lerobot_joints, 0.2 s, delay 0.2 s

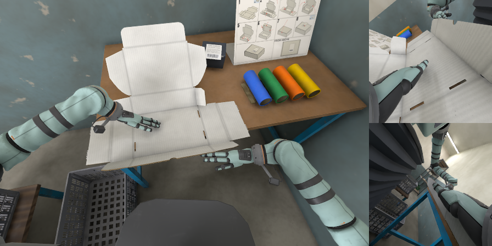R joints 3 37 -17 115 115 -75 -50, 311 -116 791, 2 50 -86, 3 86 50, 24, tips 47 87 62, 22 120 82, 5 127 88. L joints 36 57 -38 106 105 -79 -1, 417 194 804, -22 3 -97, -38 92 11, 25, tips 47 -87 63, 23 -121 81, 3 -129 86. Torso joints 226. Base. Head 2 50. Camera 139 1 1335, 53 2 -85, 3 -100 -1
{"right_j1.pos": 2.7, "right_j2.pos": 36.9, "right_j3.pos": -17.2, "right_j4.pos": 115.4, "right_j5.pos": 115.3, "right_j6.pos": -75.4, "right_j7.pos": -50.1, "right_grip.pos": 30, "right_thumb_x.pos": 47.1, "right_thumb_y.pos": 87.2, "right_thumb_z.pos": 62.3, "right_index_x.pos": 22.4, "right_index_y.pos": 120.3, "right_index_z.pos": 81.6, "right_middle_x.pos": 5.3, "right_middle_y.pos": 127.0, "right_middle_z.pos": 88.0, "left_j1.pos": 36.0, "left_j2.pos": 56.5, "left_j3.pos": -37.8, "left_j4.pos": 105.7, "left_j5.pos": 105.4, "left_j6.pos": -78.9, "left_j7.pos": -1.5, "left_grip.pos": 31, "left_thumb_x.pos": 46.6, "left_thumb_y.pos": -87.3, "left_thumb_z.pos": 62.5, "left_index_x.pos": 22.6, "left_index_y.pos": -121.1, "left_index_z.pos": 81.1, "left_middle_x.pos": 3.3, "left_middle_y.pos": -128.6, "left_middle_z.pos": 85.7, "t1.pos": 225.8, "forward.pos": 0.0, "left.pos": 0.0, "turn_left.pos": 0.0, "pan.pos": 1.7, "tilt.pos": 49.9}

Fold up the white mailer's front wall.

{"right_j1.pos": 25.6, "right_j2.pos": 38.8, "right_j3.pos": -24.5, "right_j4.pos": 104.0, "right_j5.pos": 115.1, "right_j6.pos": -84.0, "right_j7.pos": -37.9, "right_grip.pos": 31, "right_thumb_x.pos": 47.8, "right_thumb_y.pos": 87.2, "right_thumb_z.pos": 62.7, "right_index_x.pos": 22.8, "right_index_y.pos": 120.6, "right_index_z.pos": 81.3, "right_middle_x.pos": 4.3, "right_middle_y.pos": 130.0, "right_middle_z.pos": 84.7, "left_j1.pos": 37.9, "left_j2.pos": 55.9, "left_j3.pos": -40.5, "left_j4.pos": 104.1, "left_j5.pos": 105.2, "left_j6.pos": -81.8, "left_j7.pos": 0.8, "left_grip.pos": 13, "left_thumb_x.pos": 47.4, "left_thumb_y.pos": -86.9, "left_thumb_z.pos": 63.0, "left_index_x.pos": 22.6, "left_index_y.pos": -122.2, "left_index_z.pos": 80.2, "left_middle_x.pos": 2.6, "left_middle_y.pos": -102.9, "left_middle_z.pos": 104.7, "t1.pos": 225.8, "forward.pos": -0.1, "left.pos": 0.0, "turn_left.pos": 0.0, "pan.pos": 1.7, "tilt.pos": 49.9}
